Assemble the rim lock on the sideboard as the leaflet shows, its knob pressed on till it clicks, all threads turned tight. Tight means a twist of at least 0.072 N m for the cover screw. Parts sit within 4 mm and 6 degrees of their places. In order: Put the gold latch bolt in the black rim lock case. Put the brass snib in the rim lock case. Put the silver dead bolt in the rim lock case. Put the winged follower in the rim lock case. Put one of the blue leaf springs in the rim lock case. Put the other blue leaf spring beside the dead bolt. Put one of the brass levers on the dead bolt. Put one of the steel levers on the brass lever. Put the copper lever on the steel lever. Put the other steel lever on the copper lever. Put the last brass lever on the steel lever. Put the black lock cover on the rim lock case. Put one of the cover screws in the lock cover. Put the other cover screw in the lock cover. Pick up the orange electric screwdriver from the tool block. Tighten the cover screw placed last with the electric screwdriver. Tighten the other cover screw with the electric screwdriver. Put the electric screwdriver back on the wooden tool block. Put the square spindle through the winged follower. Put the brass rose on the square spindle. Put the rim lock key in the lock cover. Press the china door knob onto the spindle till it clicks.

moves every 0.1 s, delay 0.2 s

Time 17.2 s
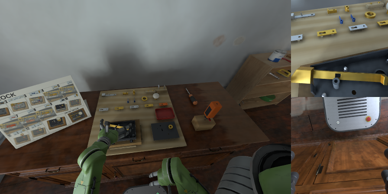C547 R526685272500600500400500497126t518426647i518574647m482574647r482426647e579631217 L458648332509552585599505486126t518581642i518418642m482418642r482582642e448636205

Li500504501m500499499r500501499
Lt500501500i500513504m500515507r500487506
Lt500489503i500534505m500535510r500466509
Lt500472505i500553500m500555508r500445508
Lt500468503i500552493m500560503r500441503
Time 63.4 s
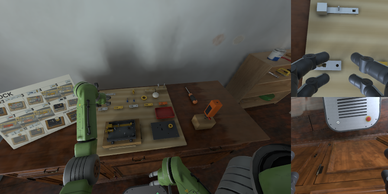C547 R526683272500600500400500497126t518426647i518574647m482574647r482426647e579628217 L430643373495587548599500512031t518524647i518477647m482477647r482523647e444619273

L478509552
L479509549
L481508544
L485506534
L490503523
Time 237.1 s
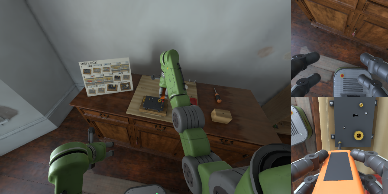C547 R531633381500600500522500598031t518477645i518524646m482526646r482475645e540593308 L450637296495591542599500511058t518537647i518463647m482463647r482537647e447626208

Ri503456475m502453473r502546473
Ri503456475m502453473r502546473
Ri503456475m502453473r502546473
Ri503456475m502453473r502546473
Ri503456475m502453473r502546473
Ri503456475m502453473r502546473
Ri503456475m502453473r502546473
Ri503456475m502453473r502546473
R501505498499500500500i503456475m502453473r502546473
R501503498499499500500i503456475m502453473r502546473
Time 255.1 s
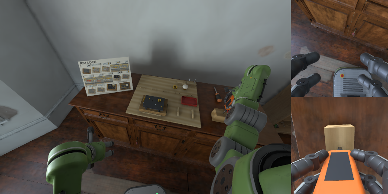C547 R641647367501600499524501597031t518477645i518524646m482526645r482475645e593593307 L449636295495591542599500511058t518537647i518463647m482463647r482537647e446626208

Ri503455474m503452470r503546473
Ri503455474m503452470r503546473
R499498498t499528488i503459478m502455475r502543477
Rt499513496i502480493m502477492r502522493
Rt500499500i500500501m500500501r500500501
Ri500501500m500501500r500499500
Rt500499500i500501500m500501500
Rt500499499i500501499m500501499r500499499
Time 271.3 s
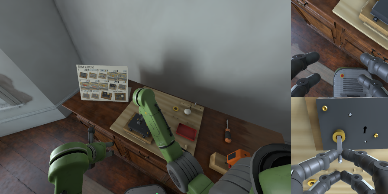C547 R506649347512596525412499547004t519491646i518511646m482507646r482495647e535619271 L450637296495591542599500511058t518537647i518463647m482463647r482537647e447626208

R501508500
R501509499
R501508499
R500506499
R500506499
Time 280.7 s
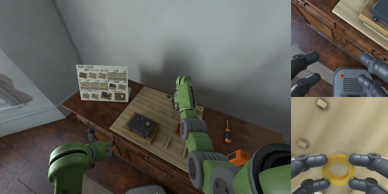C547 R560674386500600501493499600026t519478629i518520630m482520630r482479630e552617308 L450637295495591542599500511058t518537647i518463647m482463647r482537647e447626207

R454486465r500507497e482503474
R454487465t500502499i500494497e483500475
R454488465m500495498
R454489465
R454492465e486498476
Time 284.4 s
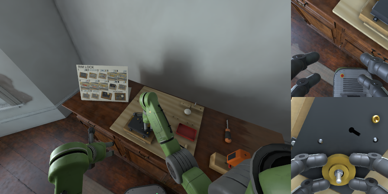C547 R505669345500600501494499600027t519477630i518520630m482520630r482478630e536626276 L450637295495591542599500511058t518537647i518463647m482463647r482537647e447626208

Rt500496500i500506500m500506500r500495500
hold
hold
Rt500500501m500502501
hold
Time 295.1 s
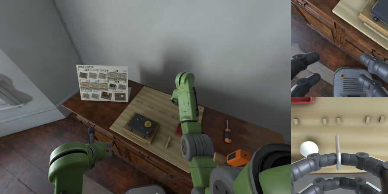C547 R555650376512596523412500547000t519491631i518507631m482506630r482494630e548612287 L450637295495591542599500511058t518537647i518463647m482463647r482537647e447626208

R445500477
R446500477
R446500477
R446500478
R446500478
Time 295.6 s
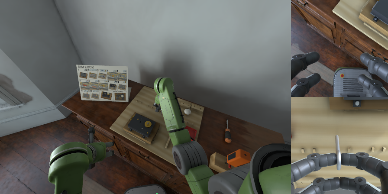C547 R527650365512597523412500547000t519491631i518507631m482506630r482494630e539614280 L450637296495591542599500511058t518537647i518463647m482463647r482537647e447626208

R449500479
R456501481
R469506486499499501500
R482510492
R493508496
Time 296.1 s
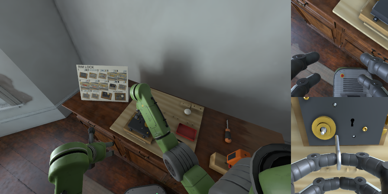C547 R501650354512597523412500547000t519491631i518507631m482506630r482494630e531614277 L450637295495591542599500511058t518537647i518463647m482463647r482537647e447626208

hold
hold
hold
hold
hold
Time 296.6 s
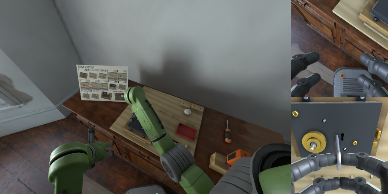C547 R495653352511597522411500546000t519491631i518507631m482506630r482494630e529615277 L450637295495591542599500511058t518537647i518463647m482463647r482537647e447626208

hold
R501499500
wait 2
R501500499
hold
R500500499t499504498i500492495
R498500498501500502500
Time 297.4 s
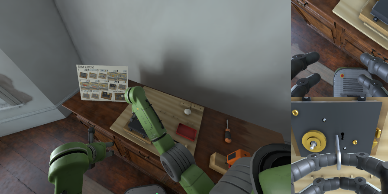C547 R496653353511597522411499546000t519491631i518507631m482506630r482494630e529615277 L450637295495591542599500511058t518537647i518463647m482463647r482537647e447626208

R497500498501499503500e502499497
R497501498500499503500
R497501499500500503500
R497502499501500503500i500494495m500494497r500505497
R498502499t501503498i500496497m500496498r500504498
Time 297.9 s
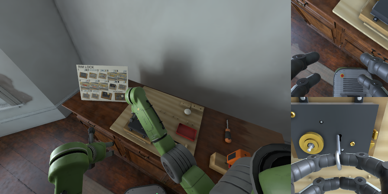C547 R494654352508597523411497545000t518491631i518506631m482506630r482494630e530615276 L450637295495591542599500511058t518537647i518463647m482463647r482537647e447626208

R500504499i500499499
R500504499
R500504499
R500506499
R501509499
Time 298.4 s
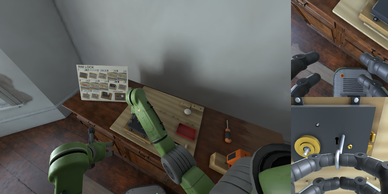C547 R493655352505597524411494545000t519492630i518504629m482506631r482494630e530617276 L450637295495591542599500511058t518537647i518463647m482463647r482537647e447626208

R501512499t500503499i500498501m500495498r500505498
R501515499t500504499m500494497
R500518499i500497501r500506497
R500519500t500505499i500496501m500493496r500507496
R499518500t500505499i500498504m500494497r500506497
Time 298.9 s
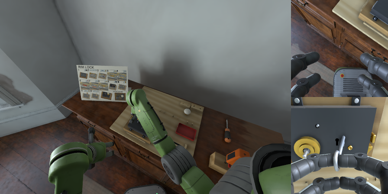C547 R493656353504597524411493545000t519491629i518504626m482506631r482494631e530618277 L450637296495591542599500511058t518537647i518463647m482463647r482537647e447627209

hold
Ri500498502m500494496
Rt499508494i500498502m500493496r500507496
R501501499
R502499498
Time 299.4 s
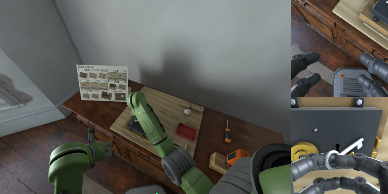C547 R493661352505597523411494545000t519488634i518501625m482506631r482494631e531620275 L450637295495591542599500511058t518537647i518463647m482463647r482537647e447626208

R502497499
R501495499
R500494500
R500493500
R501492499500500500500
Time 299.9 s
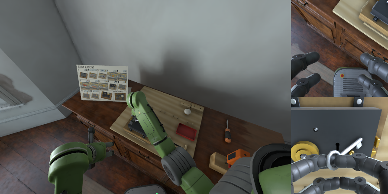C547 R493660352505597524411494545000t518489633i518501626m482505631r482494630e531620276 L450637296495591542599500511058t518537647i518463647m482463647r482537647e447626208

R501491499
R501491499
R501491499t501506496
R501491499
R500493499
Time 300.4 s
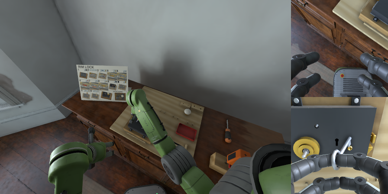C547 R493656352505597524411494545000t518492631i518503628m482505631r482494630e530618276 L450637295495591542599500511058t518537647i518463647m482463647r482537647e447626208

hold
hold
R501499499
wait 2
R501500499499500499500
R501500499499500498500
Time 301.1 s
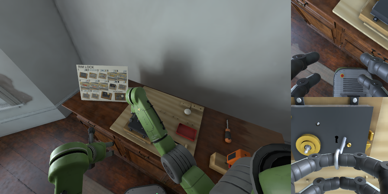C547 R493653352505597523411494545000t519492630i518503629m482505631r482494630e530616276 L450637295495591542599500511058t518537647i518463647m482463647r482537647e447626208

R500500499499501498500
R500500499499501498500
R500499500499500498500
R500499499499500498500
R501500499499500498500
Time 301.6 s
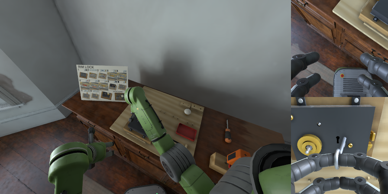C547 R493654352508597522411497546000t519492630i518503629m482505631r482494630e529615277 L450637295495591542599500511058t518537647i518463647m482463647r482537647e447626208

R501500499499500498500
R501500499499501498500
R501499499499501498500
R501499499499500498500
R500499499499500498500
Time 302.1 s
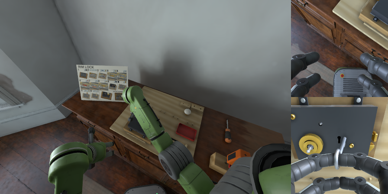C547 R493654352512597520411501546000t519492630i518503629m482505631r482494630e528614279 L450637295495591542599500511058t518537647i518463647m482463647r482537647e447626208

R500500499499500498500
R501500500499501498500
R501500500499501498500
R501499499499500498500
R500500499499500498500
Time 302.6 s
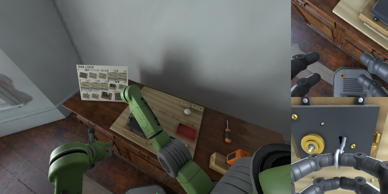C547 R493654352516597518412506547000t519492630i518503629m482505631r482494630e526612280 L450637295495591542599500511058t518537647i518463647m482463647r482537647e447626208

R501499499499500498500
R501500499499501498500
R500499499500501498500i501496498
R500500499499500498500i501496498
R501500499499500498500i501496498
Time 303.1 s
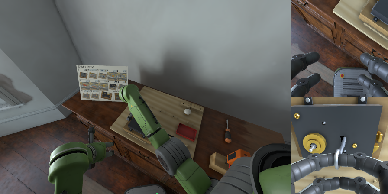C547 R494654352519597516412510547000t519492630i518503629m482505631r482494630e525611281 L450637295495591542599500511058t518537647i518463647m482463647r482537647e447626208

R501499499499500498500i501496498
R501499499499500498500i501496498
R501499499499500498500i502496498
R501500499499501498500i502496498
R501500499499501498500i502496498
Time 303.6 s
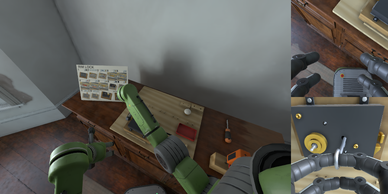C547 R494654352523596514413514547000t519492630i518503629m482505631r482494630e524610283 L450637295495591542599500511058t518537647i518463647m482463647r482537647e447626208

R500499499499501498500i502496498
R501500499499500498500i502496498
R501499499499500498500i502496498
R501499499499500498500i502496498
Ri502496498
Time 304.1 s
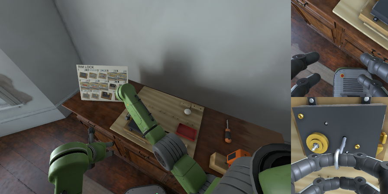C547 R494654352527596512414518548000t519492630i518503629m482505631r482494630e522608284 L450637295495591542599500511058t518537647i518463647m482463647r482537647e447626208

R501500499500500499500i502496498
Ri502496498
Ri502496498
Ri502496498
R500500499i502496498
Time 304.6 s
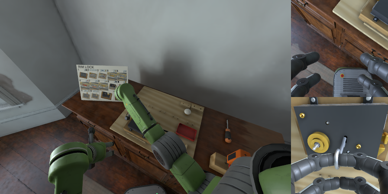C547 R494654352529595511415521548000t519492630i518503629m482505631r482494630e521607285 L450637295495591542599500511058t518537647i518463647m482463647r482537647e447626208

R500501499t499504498i502496498
R501502499i502496498
R501503499
R501504499
R501504499
R501503499
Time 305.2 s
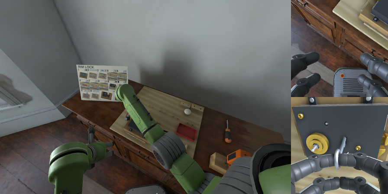C547 R494656352529595511415521548000t518493631i518503629m482505631r482494630e521608285 L450637295495591542599500511058t518537647i518463647m482463647r482537647e447626208

hold
hold
hold
R501503498
R501507498
R501509499500501500500
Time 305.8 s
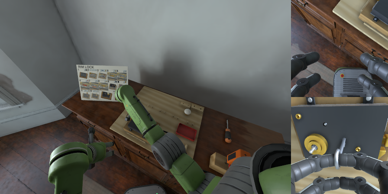C547 R494657353529595511415521548000t518493631i518503629m482505631r482494630e521609285 L450637295495591542599500511058t518537647i518463647m482463647r482537647e447626208

R501507499
R501506499
R500505499
hold
hold
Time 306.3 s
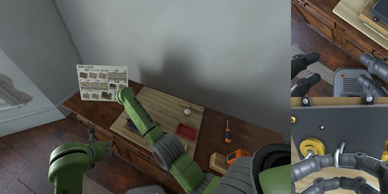C547 R494661352529595510415521549000t518493631i518503629m482505631r482494630e521611285 L450637295495591542599500511058t518537647i518463647m482463647r482537647e447626208

hold
Rt500502499i500500499m500497498r500503498
Rt501500500i500502501m500501500r500499500
Rt500496500i500507501m500505500r500496500
R501499499t500494500i500507501m500505500r500495500
Rt500492500i500510501m500507500r500493500
Rt500491500i500512501m500509500r500491500
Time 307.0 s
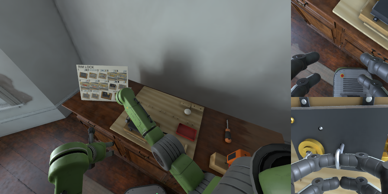C547 R494661353529595510415521549000t518490631i518507629m482508631r482492631e521612285 L450637295495591542599500511058t518537647i518463647m482463647r482537647e447626208

Rt500495500i500508501
Ri500504500
hold
hold
hold
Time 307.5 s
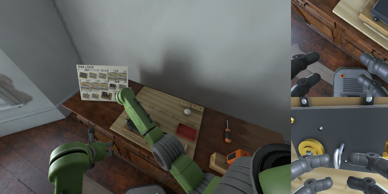C547 R494662353529595510415521549021t518482631i518518631m482518631r482482631e521612285 L450637295495591542599500511058t518537647i518463647m482463647r482537647e447626208

hold
R501493499
R501487499
R501485499
R501486499
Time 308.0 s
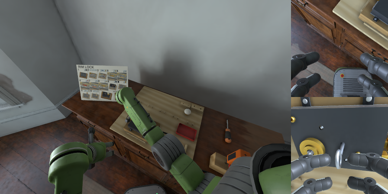C547 R494660353529595511415521549021t518482631i518518630m482518631r482482631e521611285 L450637295495591542599500511058t518537647i518463647m482463647r482537647e447626208

R501491498
hold
hold
hold
R503491500t500495500i500505500m500505500r500495500
R508484501500502501500t500490501i500510500m500510500r500490500
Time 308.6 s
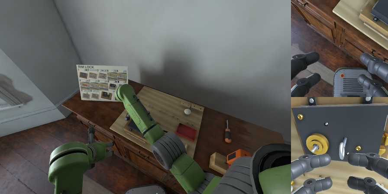C547 R494656352529595510415521549021t518482631i518518630m482518631r482482631e521608285 L450637295495591542599500511058t518537647i518463647m482463647r482537647e447626208

R523485505500507503500t500488500i500512500m500512500r500488500
R539492510501512504500e519496502
R550497513501515505500
R555499514501517505500
R556501514500517506500
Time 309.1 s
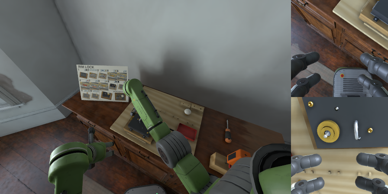C547 R505651356526596508421517558045t518469631i518530631m482530631r482470631e526606285 L450637295495591542599500511058t518537647i518463647m482463647r482537647e447626208

R556503514501517506500
R555505514501517505500
R554507514501517505500
R554510514501516505500e522505510
R554512514501516505500
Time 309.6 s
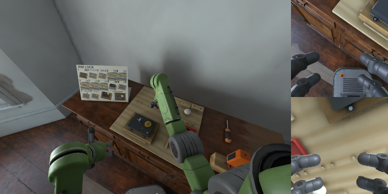C547 R533652363517598502441509580047t518468631i518531630m482531631r482469631e538609288 L450637295495591542599500511058t518537647i518463647m482463647r482537647e447626208

R554515513501516505500
R553515513501516505500
R552516513502516505500
R551516513502516505500
R548516512502515505500
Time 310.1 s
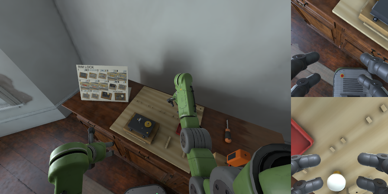C547 R560660370507600499466504594047t518469631i518531630m482531631r482469631e549612295 L450637295495591542599500511058t518537647i518463647m482463647r482537647e447626208

R543515510501513504500
R529515507501509502500
R516514504501505501500
R505509501
hold
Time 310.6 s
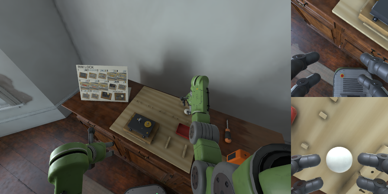C547 R580668376500600499487501599047t518469631i518531630m482531631r482469631e561614302 L450637295495591542599500511058t518537647i518463647m482463647r482537647e446626207

hold
hold
hold
hold
hold
R499499499
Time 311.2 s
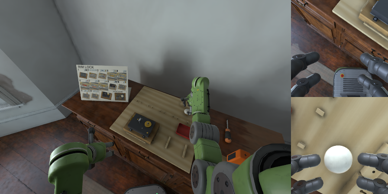C547 R581670376500600500488500599047t518469631i518531630m482531631r482469631e562615302 L450637295495591542599500511058t518537647i518463647m482463647r482537647e447626208

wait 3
R499505498
R500511497e499502497
R500514497
R500512498
R499512498
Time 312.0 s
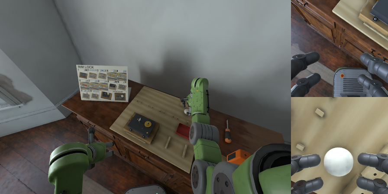C547 R581672376500600500488500599047t518469631i518531630m482531631r482469631e562616302 L450637295495591542599500511058t518537647i518463647m482463647r482537647e447626208

R500509499
R499506499
R500501499
hold
hold
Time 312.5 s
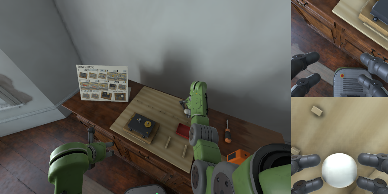C547 R581678376500600500488500599047t518469631i518531630m482531631r482469631e562618301 L450637295495591542599500511058t518537647i518463647m482463647r482537647e447626207

hold
Rt500502500i500497500m500497500r500503500
Rt500504500i500495500m500495500r500505500
Ri500495500m500495500r500505500
Rt500506500i500495500m500495500r500505500
Ri500495500m500495500r500505500
Ri500495500m500495500r500505500
